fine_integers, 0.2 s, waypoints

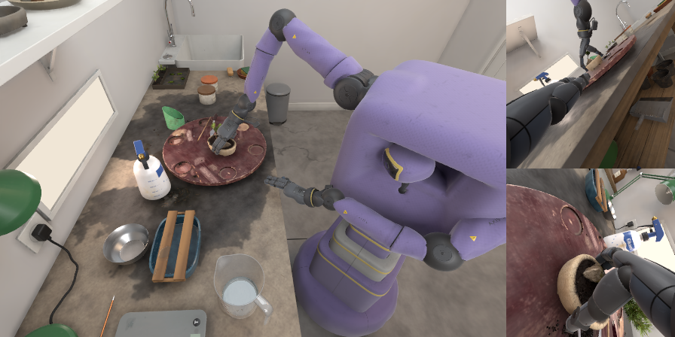R 268 -648 66, 2 -38 -93, 99 10 -2, 83, tips 18 -11 104, 26 94 105, 7 94 105. L 281 -310 11, 7 -42 -90, -19 88 -43, 27, tips 52 -88 64, 26 -131 84, 7 -131 84. Camera 792 -12 740, -53 -47 -71, -68 74 1
26838,-64806,6556,18975,21163,-3953,8260,1803,-1054,10407,2632,9421,10494,718,9427,10492,28128,-30985,1140,-3136,30228,-6811,2725,5206,-8775,6367,2632,-13060,8378,718,-13060,8378

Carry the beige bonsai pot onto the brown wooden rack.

26956,-64815,6392,18932,21119,-3838,7413,1400,2117,10599,2632,6803,10715,818,8003,10702,27750,-31333,718,-3042,30260,-6793,2710,5140,-8807,6377,2632,-13038,8336,718,-13038,8336
